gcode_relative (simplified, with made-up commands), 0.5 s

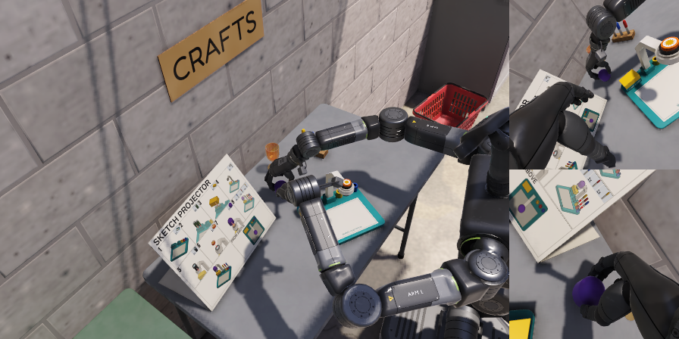R 717 -74 62, 0 0 -100, 95 32 0, 43, tips 15 16 124, 25 74 125, 6 74 125, -10 40 60, -21 40 55. L 564 143 241, 0 0 -100, -64 77 0, 96, tips 15 12 123, 21 -106 124, 4 -106 125, -13 -107 122, -28 -104 102. Base. Camera 239 937 1277, 35 -62 -70, -91 -40 -10

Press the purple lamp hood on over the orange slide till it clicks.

T1 G91 G1 X-70.8 Y11.5 Z97.2 A-0.1 B-0.2 C-0.5 S27.8
T1 M100 (ring) 0.2 1.6 -2.8
T1 M100 (little) -0.5 1.5 -2.9
